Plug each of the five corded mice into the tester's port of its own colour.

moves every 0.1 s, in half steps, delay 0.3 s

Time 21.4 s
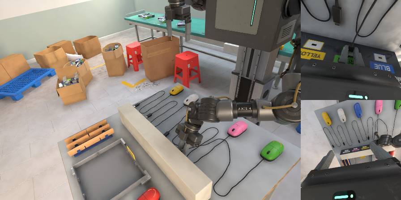C536 R524567454500600500555500417110e487494502 L511671375460588474555500417017e596604360

L484500489
L484500489
hold
hold
hold
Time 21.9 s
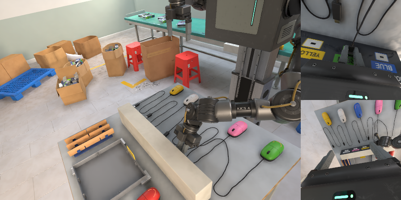C536 R524567454500600500555500417110e487494502 L510671374460588474555500416017e595603360

hold
L494500497
L500500500498498502514
L500500500498500502510
L500500500500500502500
hold
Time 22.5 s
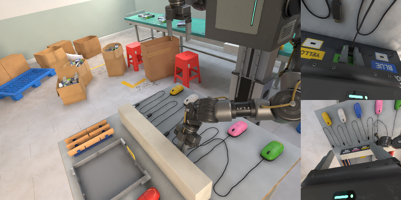C536 R524567454500600500555500417110e487494502 L510671374460588473555500417017e595603360

L503496505
L505476519500498500500
L505458540500494500500e483510525
L495464570500488500500e463520554
L485482599500484500500e451530588
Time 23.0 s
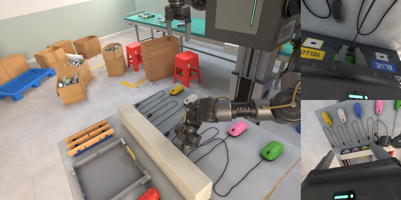C536 R524567453500600500555500417110e487494502 L510670375460587473556500417027e595604361

L480496618500480498500e444536612
L479500620498480498500
L478506618498482500500
L479512614500486500500
L480522598500490500500
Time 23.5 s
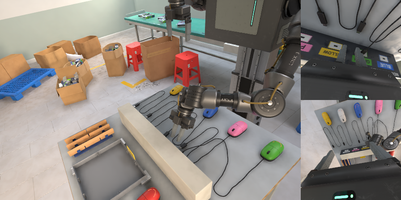C536 R524567454500600500555500417110e487494502 L507665398464588468566500425027e585611381

L480532574
L481534537
L482530509
L487520493
L493512493
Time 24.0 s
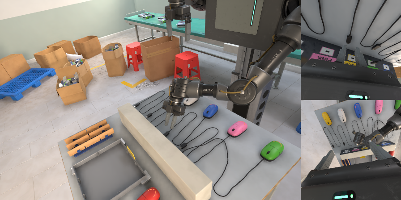C536 R524567454500600500555500417110e487494502 L501671419467588465572499430027e575609397

hold
L500502498
hold
hold
hold
